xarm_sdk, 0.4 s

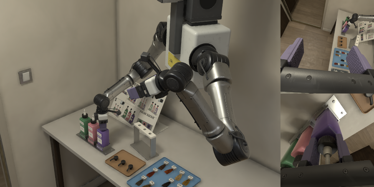R 379 -374 168, 0 0 -100, 10 99 0, 37. L 389 354 779, 43 -75 -51, -86 -51 3, 94. Base. Camera 743 1351 1313, -29 -84 -46, -95 33 1
right.set_servo_cartesian([379.5, -374.3, 167.9, -180.0, 0.0, 174.2])
right.set_gripper_position(336)
left.set_servo_cartesian([389.2, 353.9, 779.3, 176.3, -59.4, -55.9])
left.set_gripper_position(850)
base.move(0.0, 0.0, 0.0)

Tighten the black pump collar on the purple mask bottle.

right.set_servo_cartesian([379.5, -374.5, 167.8, -180.1, -0.1, 124.3])
right.set_gripper_position(297)
left.set_servo_cartesian([389.2, 353.8, 779.1, 176.3, -59.4, -55.9])
base.move(-0.1, 0.1, 0.0)
